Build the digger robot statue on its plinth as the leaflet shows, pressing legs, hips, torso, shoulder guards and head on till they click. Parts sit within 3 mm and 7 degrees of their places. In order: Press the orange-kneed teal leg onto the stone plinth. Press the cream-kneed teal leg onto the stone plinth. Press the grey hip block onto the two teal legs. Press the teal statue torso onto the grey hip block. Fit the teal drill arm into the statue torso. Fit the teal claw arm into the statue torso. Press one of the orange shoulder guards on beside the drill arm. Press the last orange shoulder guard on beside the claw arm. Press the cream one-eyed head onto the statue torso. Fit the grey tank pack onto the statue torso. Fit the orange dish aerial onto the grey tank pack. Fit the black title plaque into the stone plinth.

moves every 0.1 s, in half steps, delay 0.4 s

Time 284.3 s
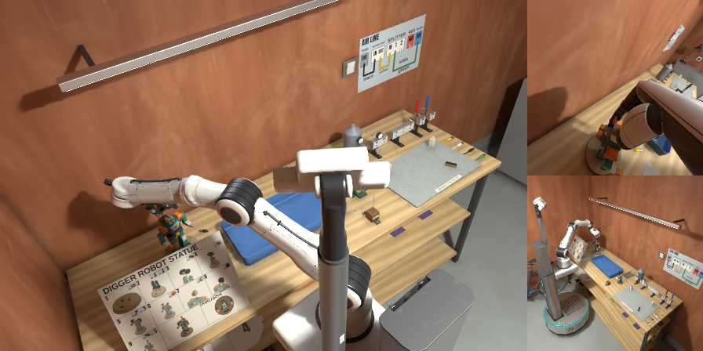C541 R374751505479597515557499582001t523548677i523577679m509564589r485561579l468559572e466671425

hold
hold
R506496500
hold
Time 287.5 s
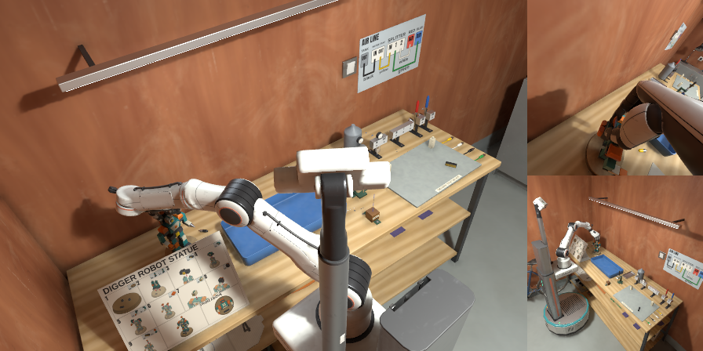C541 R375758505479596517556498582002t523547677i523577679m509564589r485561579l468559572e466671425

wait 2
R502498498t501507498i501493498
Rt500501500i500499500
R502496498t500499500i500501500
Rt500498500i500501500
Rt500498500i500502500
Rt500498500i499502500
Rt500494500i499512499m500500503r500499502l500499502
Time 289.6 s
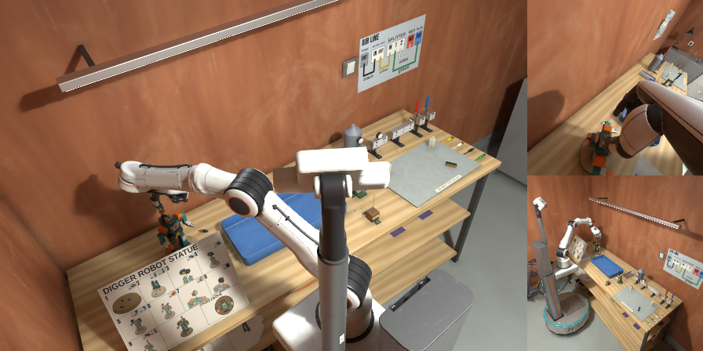C541 R387741506474596511570511571035t521527677i521607678m509561604r486557593l470555585e474664425

R651500516475566523500
R651500516477566523500
R651502516477568525500
R651504514479568527500
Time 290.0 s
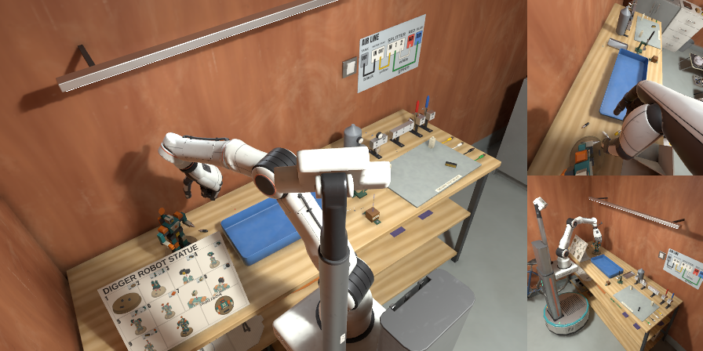C541 R418740510458590508588539526040t521524677i521609678m509562605r486557593l470555585e493651427

R649504512481566525500
R647504512483566525500
R645506512485568525500
R643506510485568525500
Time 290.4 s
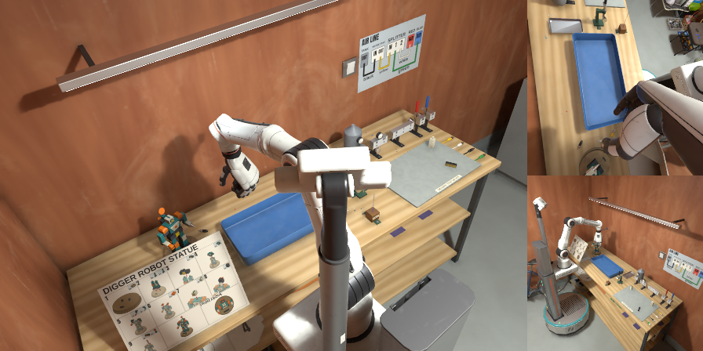C541 R449740514446582519578558475040t521524677i521609678m509562606r486557593l470555585e511643424

R641506510487566525500
R639508512489566525500
R639508512489568525500
R639510512489568525500
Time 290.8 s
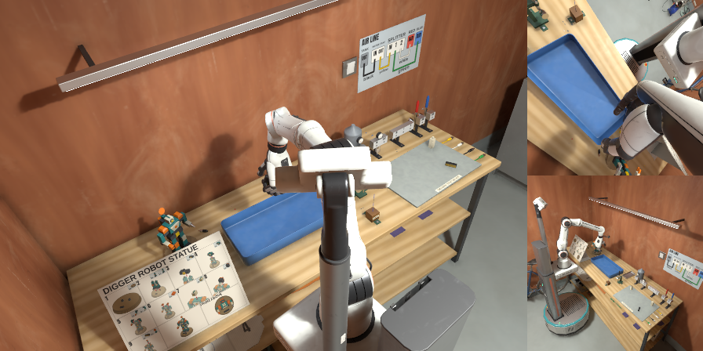C541 R481741518444573539541565436040t521524677i521609678m509562606r486557593l470555585e524640417

R639510512491568525500
R637512513493568524500
R635512513495570526500
R633512515495570526500
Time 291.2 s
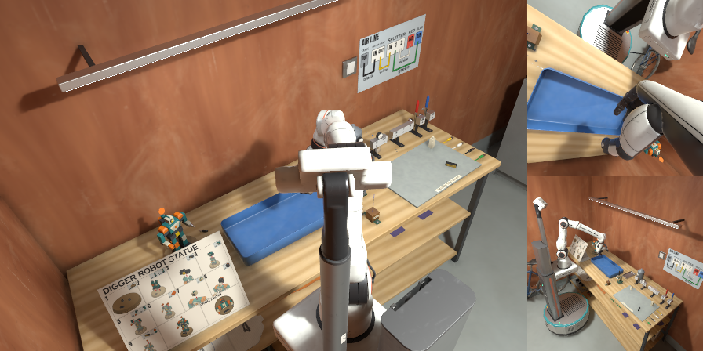C541 R512742522455567560489562422040t521524677i521609678m509562606r486557593l470555585e531639413

R633514515497568524500
R633516517497568524500
R633518517499570526500
R633520519501570526500
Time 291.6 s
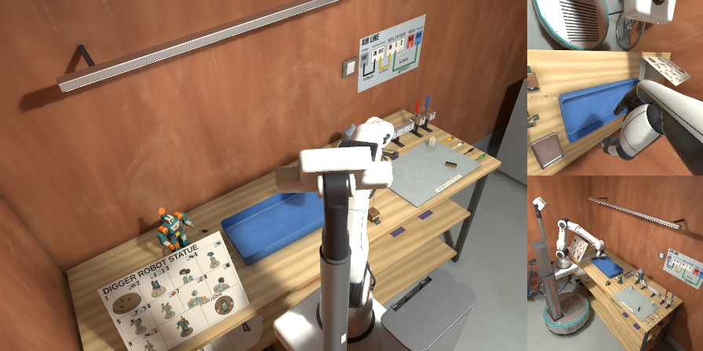C541 R543745526477563574439550438040t521524677i521609678m509562606r486557593l470555585e537639414

R631522519501568526500
R633526519501568526500
R631532519503568526500
R617538520505562522500
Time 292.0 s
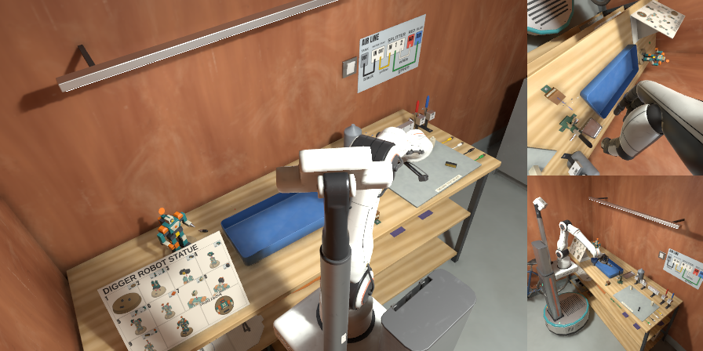C541 R574749529504563577408532478040t521524677i521609678m509562606r486557593l470555585e546641419

R601540517507554518500
R573542512505540512500
R548542507504528508500
R522532505504516502500
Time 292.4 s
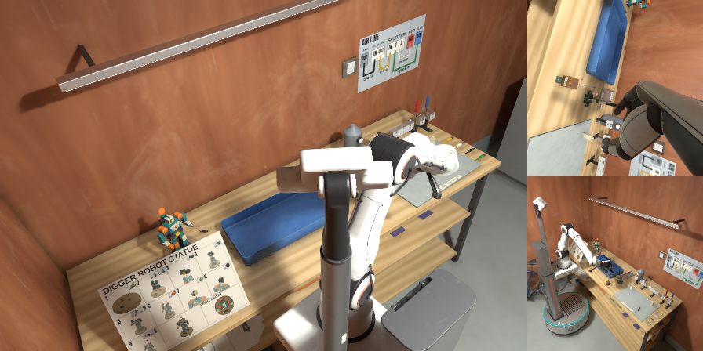C541 R605756533527567569404511527040t521524677i521609678m509562606r486557593l470555585e557646424

R504522502
R496510502
hold
hold
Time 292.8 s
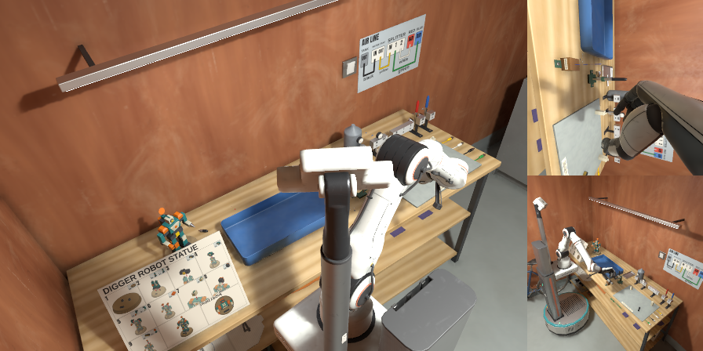C541 R621765535538569562415500552040t521524677i521609678m509562606r486557593l470555585e566651428

R496498500
hold
hold
R496498500
